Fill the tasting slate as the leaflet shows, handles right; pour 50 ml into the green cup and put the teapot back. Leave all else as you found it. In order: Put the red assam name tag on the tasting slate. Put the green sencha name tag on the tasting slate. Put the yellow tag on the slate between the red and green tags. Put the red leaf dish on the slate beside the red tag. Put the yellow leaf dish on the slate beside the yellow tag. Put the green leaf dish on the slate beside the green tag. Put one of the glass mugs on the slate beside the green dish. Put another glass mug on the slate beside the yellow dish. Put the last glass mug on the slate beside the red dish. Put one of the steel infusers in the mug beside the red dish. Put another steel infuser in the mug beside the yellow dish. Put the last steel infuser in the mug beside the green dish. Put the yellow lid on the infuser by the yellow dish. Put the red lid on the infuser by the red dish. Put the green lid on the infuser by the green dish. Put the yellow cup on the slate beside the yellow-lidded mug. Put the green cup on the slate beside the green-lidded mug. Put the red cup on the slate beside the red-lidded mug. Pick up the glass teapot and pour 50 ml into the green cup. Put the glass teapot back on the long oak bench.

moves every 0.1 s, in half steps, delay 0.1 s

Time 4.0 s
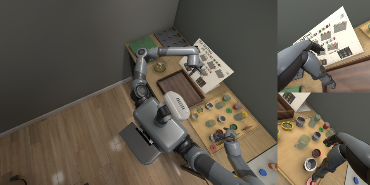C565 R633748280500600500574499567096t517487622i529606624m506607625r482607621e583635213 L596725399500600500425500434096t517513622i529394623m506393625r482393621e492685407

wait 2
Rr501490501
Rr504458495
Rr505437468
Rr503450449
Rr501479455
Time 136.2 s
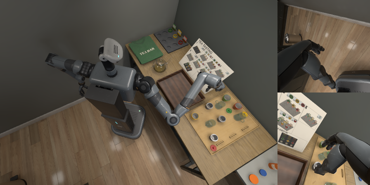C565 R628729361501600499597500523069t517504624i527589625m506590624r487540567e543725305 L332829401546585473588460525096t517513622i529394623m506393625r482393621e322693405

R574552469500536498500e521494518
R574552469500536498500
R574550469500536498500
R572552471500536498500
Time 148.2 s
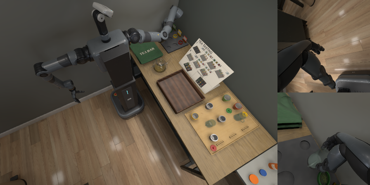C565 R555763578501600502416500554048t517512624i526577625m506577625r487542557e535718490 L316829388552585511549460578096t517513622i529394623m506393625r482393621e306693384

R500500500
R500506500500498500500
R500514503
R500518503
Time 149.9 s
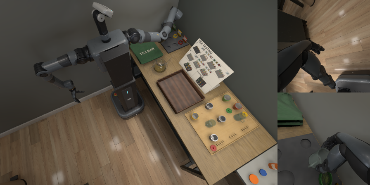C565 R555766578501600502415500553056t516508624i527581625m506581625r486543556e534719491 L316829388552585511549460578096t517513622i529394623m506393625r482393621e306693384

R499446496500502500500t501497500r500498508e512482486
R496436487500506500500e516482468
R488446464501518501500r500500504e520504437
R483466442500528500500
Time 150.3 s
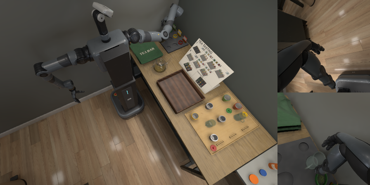C565 R554755576501600502417500556069t517504624i527590625m506589625r487540565e537717483 L316829388552585511549460578096t517513622i529394623m506393625r482393621e306693384

R482486429500534500500
R479498426500534500500r500500501
R478504424499536501500
R479506426499536501500
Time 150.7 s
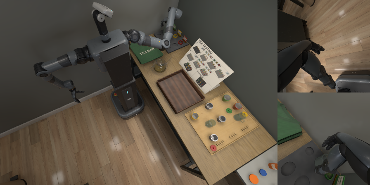C565 R550752561502600502434500575069t517504624i527590625m506589625r487540566e537724460 L316829388552585511549460578096t517513622i529394623m506393625r482393621e306693384

R478506427499534501500
R478504427500534500500
R481504436500530500500
R483504444499526501500
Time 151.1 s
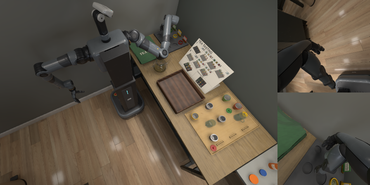C565 R546753545502600502455499590069t517504624i527590625m506589625r487540567e530729441 L316829388552585511549460578096t517513622i529394623m506393625r482393621e306693384

R488502461499520501500
R492502474500512500500
R496502487500506500500
hold
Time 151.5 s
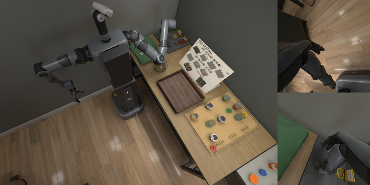C565 R543754537501600501467499594069t517504624i527590625m506589625r487540567e526730433 L316829388552585511549460578096t517513622i529394623m506393625r482393621e306693384

hold
hold
B498500499
B493500497
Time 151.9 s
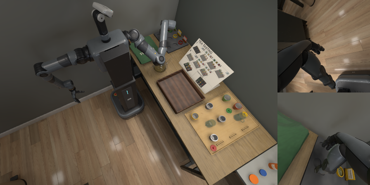C565 R543754537501600501468499595069t517504624i527590625m506589625r487540567e526730433 L316829388552585511549460578096t517513622i529394623m506393625r482393621e307693384

B484500494
B476500490
B468500487
B460501484
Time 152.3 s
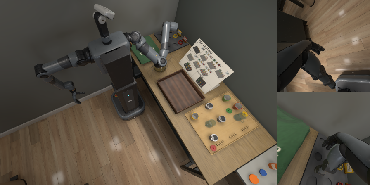C565 R550754526501600501470500595069t517504624i527590625m506589625r487540567e531730422 L320829382552585510550460577096t517513622i529394623m506393625r482393621e310693378

B453501481
B447501479
R501498496 B442501478
B437501476
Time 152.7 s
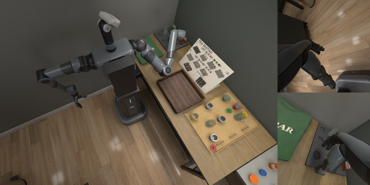C565 R567754499501600501476500597069t517504624i527590625m506589625r487540567e541730396 L328829369553585506555460574096t517513622i529394623m506393625r482393621e318693366

L500500500 B433502474
B430502473
B429502473
B429502474
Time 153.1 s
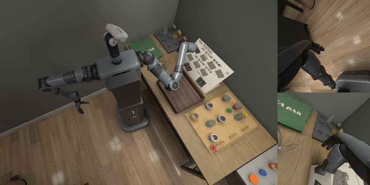C565 R586754461501600501484499599069t517504624i527590625m506589625r487540567e551730361 L337829351553585502561460569096t517513622i529394623m506393625r482393621e326693349

B429502474
B430502474
B432502475
B436502476
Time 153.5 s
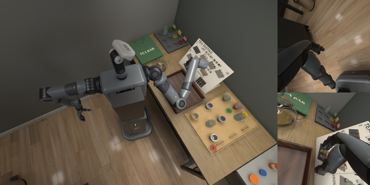C565 R601754421501600501492499600069t517504624i527590625m506589625r487540567e559730325 L345829332553585498566460564096t517513622i529394623m506393625r482393621e334693331

B440501478
B445501481
B451501481
R498500503 L500500500 B458501483
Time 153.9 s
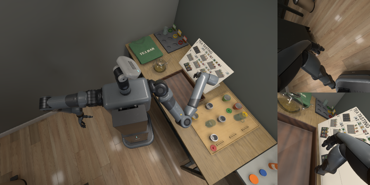C565 R612754389501600501498499600069t517504624i527590625m506589625r487540567e563730295 L350829316553585495570460559096t517513622i529394623m506393625r482393621e339693315

B466501487
L499500502 B473500491
B481500494
B489500497
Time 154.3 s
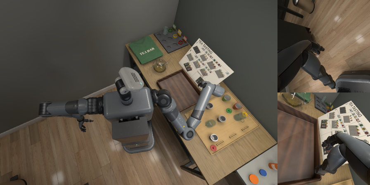C565 R616754372501600501501499600069t517504624i527590625m506589625r487540567e565730280 L352829307552585493572460557096t517513622i529394623m506393625r482393621e341693307

hold
hold
hold
hold
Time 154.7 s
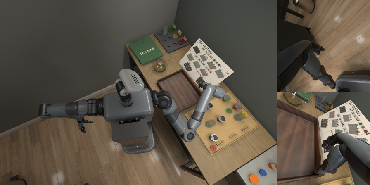C565 R616754372501600501501499600069t517504624i527590625m506589625r487540567e565730279 L352829307552585493572460557096t517513622i529394623m506393625r482393621e341693307

R501500498
hold
hold
hold
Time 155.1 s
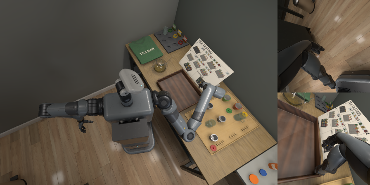C565 R616754371501600501501499600069t517504624i527590625m506589625r487540567e565730279 L352829307552585493572460557096t517513622i529394623m506393625r482393621e341693307

R513500493500506500500
R527498482500514500500
R543498473500522500500
R556498465500528500500
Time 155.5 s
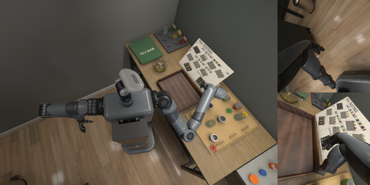C565 R621753368501600501511499599069t517504624i527590625m506589625r487540567e565730279 L352829307552585493572460557096t517513622i529394623m506393625r482393621e341693307

R566498457500532500500
R573496454500536500500
R575496453500538500500
R575496453498538499500
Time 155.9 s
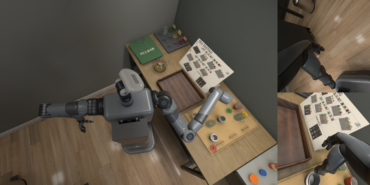C565 R637753359500600501536499593069t517504624i527590625m506589625r487540567e565729279 L352829307552585493572460557096t517513622i529394623m506393625r482393621e341693307

R575496453499536497500
R575496453499536497500
R575496453501538498500
R577494454501538498500
